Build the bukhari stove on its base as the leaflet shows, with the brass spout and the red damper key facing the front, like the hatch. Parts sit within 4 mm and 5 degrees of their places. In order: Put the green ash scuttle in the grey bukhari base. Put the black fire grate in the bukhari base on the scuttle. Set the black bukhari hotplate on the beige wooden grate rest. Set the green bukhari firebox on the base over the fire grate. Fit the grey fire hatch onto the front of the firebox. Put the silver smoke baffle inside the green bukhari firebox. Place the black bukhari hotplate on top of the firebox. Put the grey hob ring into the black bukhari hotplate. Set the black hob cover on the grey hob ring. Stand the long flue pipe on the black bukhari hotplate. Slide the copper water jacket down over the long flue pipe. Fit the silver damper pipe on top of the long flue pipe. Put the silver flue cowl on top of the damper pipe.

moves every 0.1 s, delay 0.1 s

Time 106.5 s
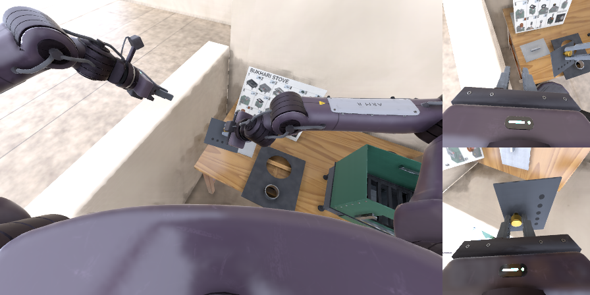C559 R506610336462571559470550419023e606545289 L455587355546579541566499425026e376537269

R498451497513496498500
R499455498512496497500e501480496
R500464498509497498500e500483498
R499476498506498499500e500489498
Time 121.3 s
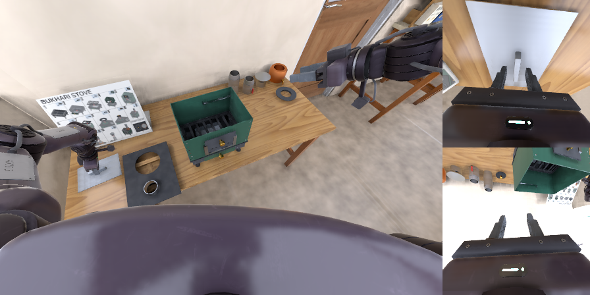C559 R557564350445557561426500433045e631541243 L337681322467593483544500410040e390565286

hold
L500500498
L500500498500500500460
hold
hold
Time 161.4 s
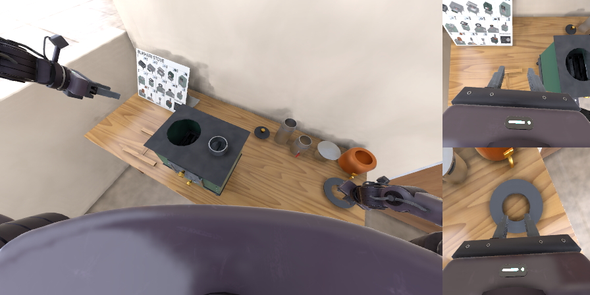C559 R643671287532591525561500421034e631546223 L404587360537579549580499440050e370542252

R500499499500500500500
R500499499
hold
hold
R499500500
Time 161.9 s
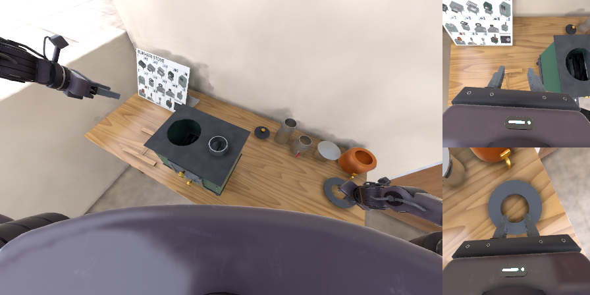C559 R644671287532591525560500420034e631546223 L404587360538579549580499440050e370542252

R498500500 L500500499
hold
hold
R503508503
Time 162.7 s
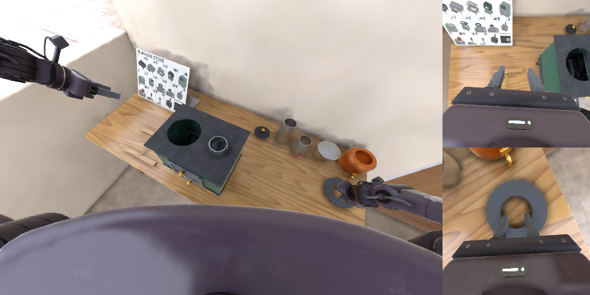C559 R645679290532591525560500420034e632549231 L405588360537579549580499440050e370542252

R505514503500500500538
R503508501 L499499499
hold
R500499499
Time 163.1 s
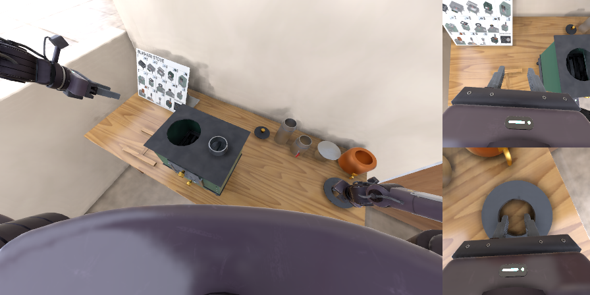C559 R647684291532592524560500420034e631552238 L404587360537579549580499440050e370542252

hold
hold
hold
hold
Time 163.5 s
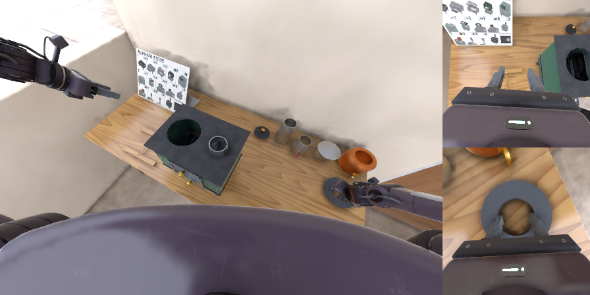C559 R647684291532592524560500420058e631552238 L404588360538579549580499440050e370542252

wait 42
R500498499
R500490499
R500481499
R499477500
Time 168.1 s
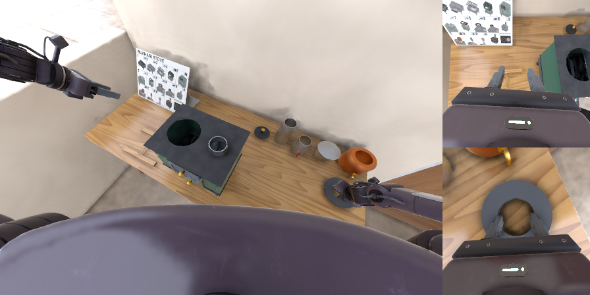C559 R647682291532592524560500420058e631552237 L404588360537579549580499440050e370542252

R499480500
R499487500
hold
hold
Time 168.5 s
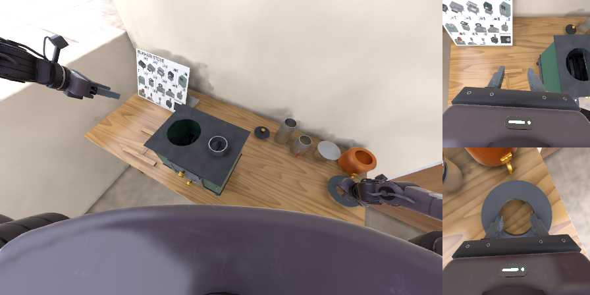C559 R647675291532592524560500420058e631549231 L404587360537579549580499440050e370542252

hold
hold
hold
hold
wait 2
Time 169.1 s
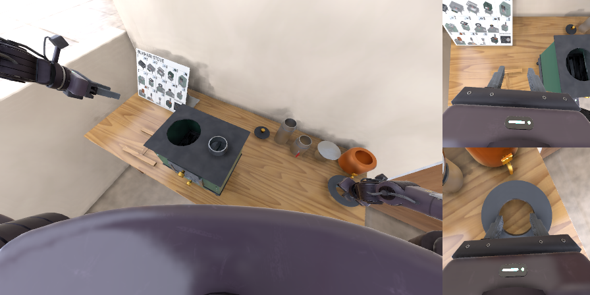C559 R647675291532592524560500420058e631549230 L404587360537579549580499440050e370542252

hold
hold
hold
hold
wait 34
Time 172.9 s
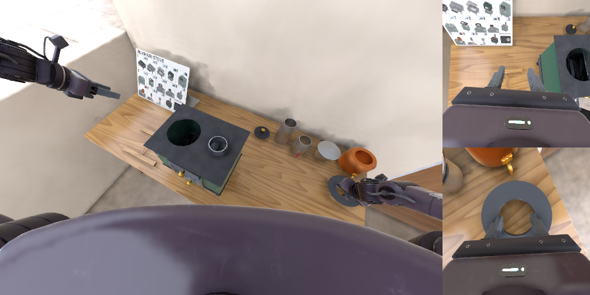C559 R647675291532592524560500420058e631549230 L404587360537579549580499440050e370542252

hold
R490491506502497501500
R479484514503492503500
R469478522505488504500
R463474527506486505500
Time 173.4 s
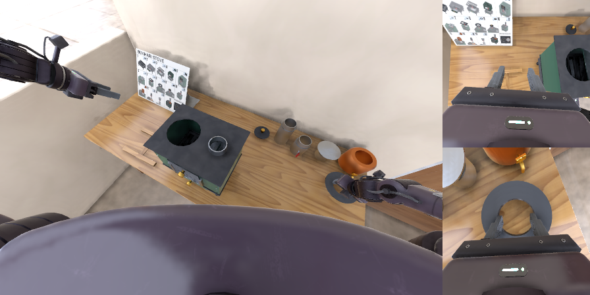C559 R641671296527592529567505426058e631548228 L404587360537579549580499440050e370542252

R460471530506485506500
R460471529506485506500
R459472529506485506500
R460473529506485506500
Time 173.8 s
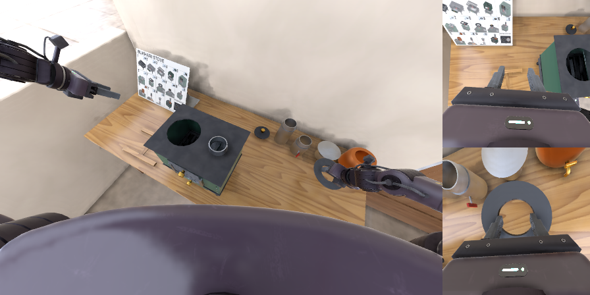C559 R624660309510590542581517444058e631546225 L404588360537579549580499440050e370542252

R460472530507484507500
R460472529507484507500
R460471529507485506500
R459471528506485505500
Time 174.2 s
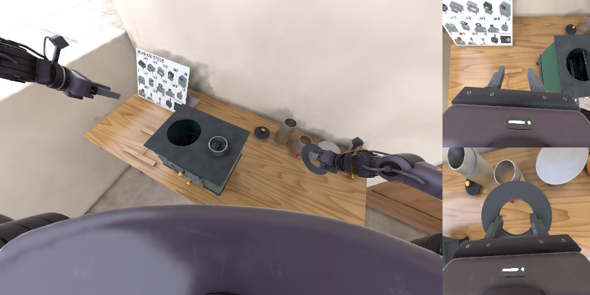C559 R606648323489586550590530467058e631546227 L404588360537579549580499440050e370542252

R459470525505484504500
R458468521504483503500
R458467516503483501500
R458466512502483499500
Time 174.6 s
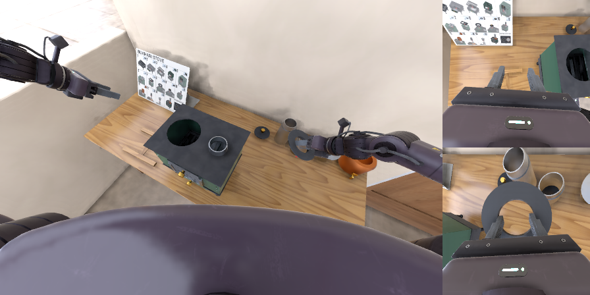C559 R588635334472582551593536493055e632547233 L404588360537579549580499440050e370542252

R459465507501483497500
R459465504500483496500
R460466501499483494500
R459466500499484493500e493492536 Le500500502
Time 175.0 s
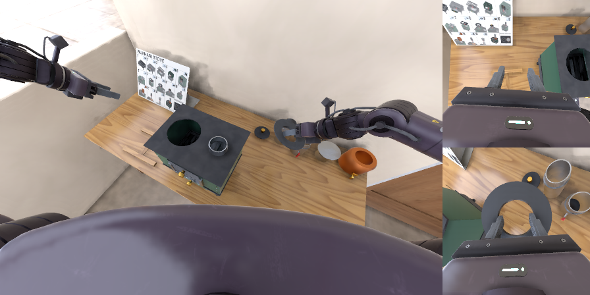C559 R570621337464583542593531518057e631547242 L404588360537579549580499440050e370542252

R458467501499485495500
R457468503499485496500
R456471507498487497500
R455474511498489499500
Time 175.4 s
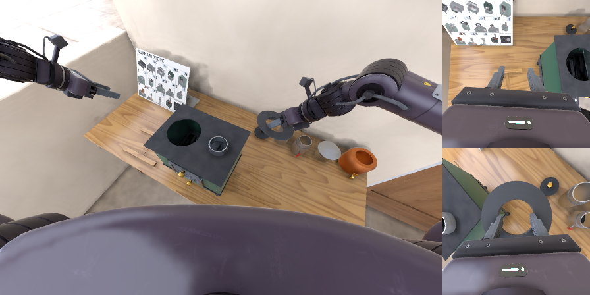C559 R551607339463588531589524539059e627543259 L404587359537579549580499440050e370542252

R454477514498491501500
R453480515498493503500e471489540
R452483516499494504500e468490537
R452486515499495503500e468492534
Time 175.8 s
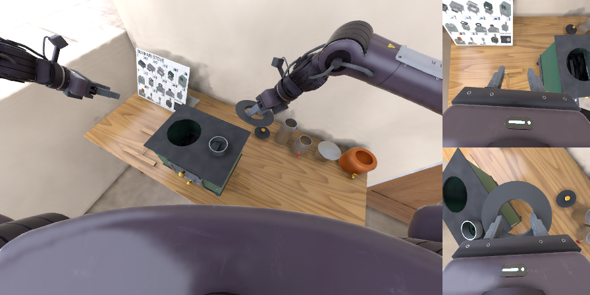C559 R530599345458588522583527549059e616538278 L404588359538579549580499440050e370542251

R451490510500495502500
R450493503502494500500
R450496495503494498500
R451499489505493496500
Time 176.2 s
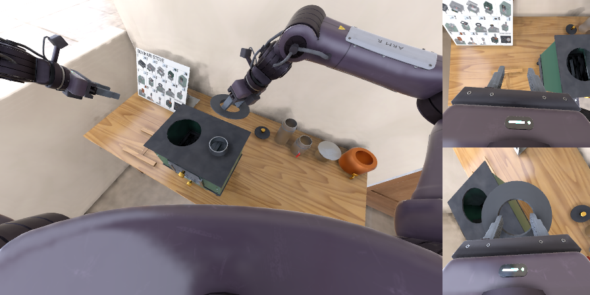C559 R507596349456588518578528556058e601536292 L405588359538579549580499440050e371542251

R453502483506493495500
R455505480507493494500
R456506478507492493500
R456506477507492493500e451490512
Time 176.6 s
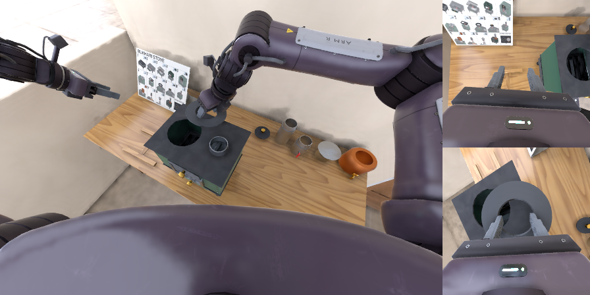C559 R485599343462590521573515567058e584533302 L405587359538579549580499440050e371543251

R457506477507493493500e451489508
R461508479506494494500
R475512486504496496500
R490514493502498499500
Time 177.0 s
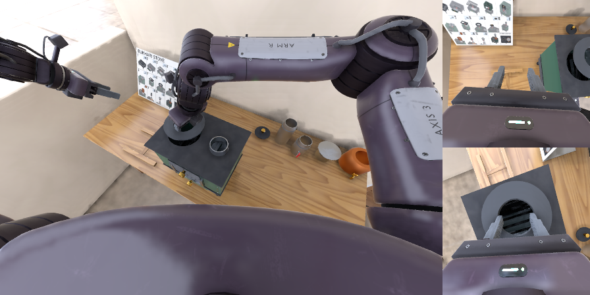C559 R467603334470592526567501575059e563530306 L405588359538579549580499440050e371542251

R499509497
hold
hold
hold
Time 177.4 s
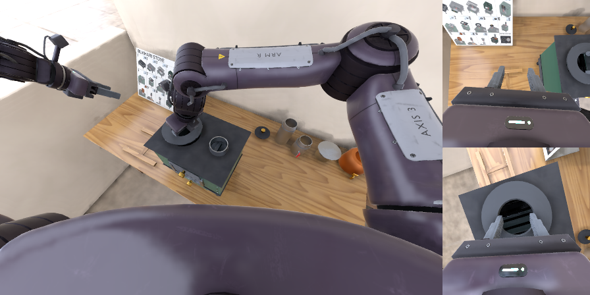C559 R465607334470592527566500575059e559531306 L405587359537579549580499440050e371542251

hold
hold
hold
hold
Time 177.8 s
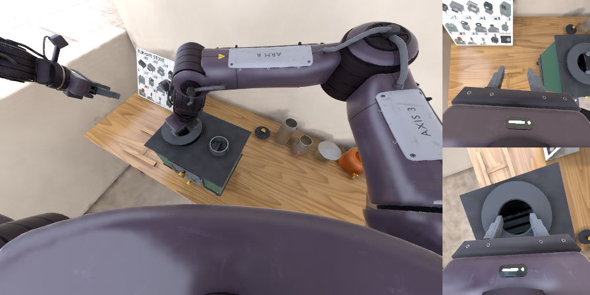C559 R465607333470592526566500575059e559531306 L405588359538579549580499440050e371542251

hold
hold
hold
hold
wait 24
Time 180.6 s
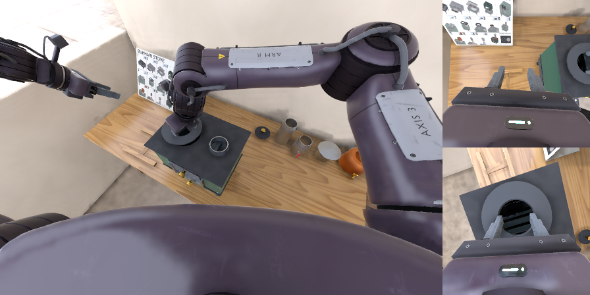C559 R465607333470592526566500575059e559531306 L405588359538579549580499440050e371542251

hold
hold
hold
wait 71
R502498499501499500500
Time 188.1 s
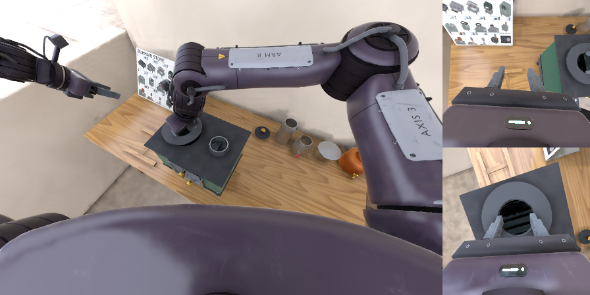C559 R465607333470592526566500575059e559531306 L405588359538579549580499440050e371542251

R504500499501499501500
R505501499
R504502498501500501500
R503502499
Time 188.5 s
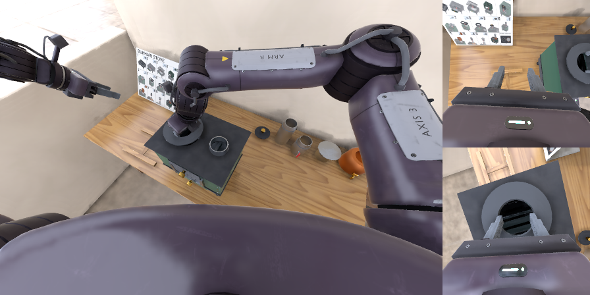C559 R466608334469591527565500576059e561532306 L405587359538579549580499440050e371542251

R502503499
R501503499
R501503498
R501503498
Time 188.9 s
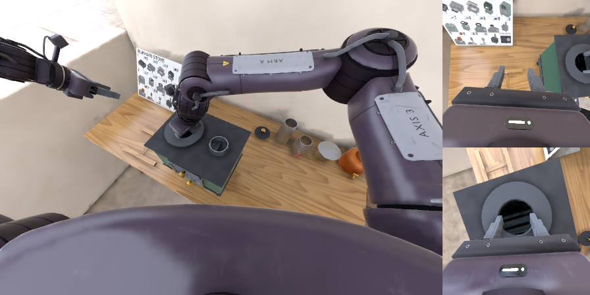C559 R467611334469591527565500576059e561533307 L405588359538579549580499440050e371542251

R501503498
hold
hold
hold
